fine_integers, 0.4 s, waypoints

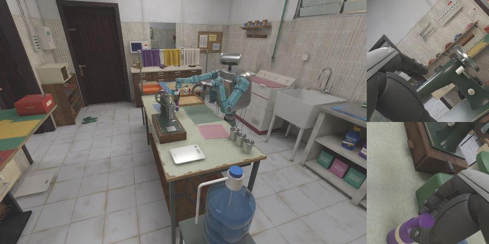R 663 -73 916, -4 0 -100, 69 72 -3, 20, tips 16 27 124, 21 61 125, 5 64 125. L 557 226 1102, 64 0 -77, -77 0 -64, 96, tips 15 12 123, 21 -106 124, 4 -106 125. Base. Camera 1195 1628 1576, -30 -84 -46, -94 33 1
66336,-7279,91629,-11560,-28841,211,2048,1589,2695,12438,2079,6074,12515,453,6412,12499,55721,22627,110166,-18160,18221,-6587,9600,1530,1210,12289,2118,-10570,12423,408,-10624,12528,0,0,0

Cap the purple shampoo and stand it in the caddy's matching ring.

66355,-7238,90565,-11544,-28806,222,524,1793,4505,11931,2009,4960,12111,422,5807,12293,55743,22620,110180,-18161,18221,-6588,9600,1508,1237,12345,2120,-10565,12424,408,-10619,12530,-14,19,0
